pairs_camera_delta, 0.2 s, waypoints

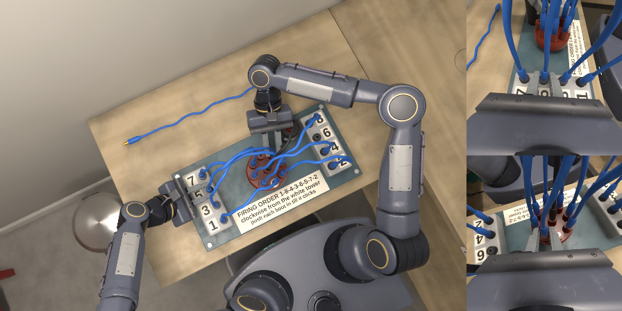R 106 -14 1050, 14 82 55, -98 19 -3, 20. L -73 95 1052, 71 -24 66, 44 89 -14, 20. Base. Camera 1138, 0 -16 -99

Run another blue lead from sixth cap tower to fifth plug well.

R: position x=+0 y=-1 z=+1 rotation rx=+0.3 ry=+0.5 rz=+0.3 grip=-1 | L: position x=+0 y=+0 z=+1 rotation rx=+0.1 ry=+0.2 rz=+0.0 grip=-1 | base forward=+0 left=+0 turn_left=+0.0
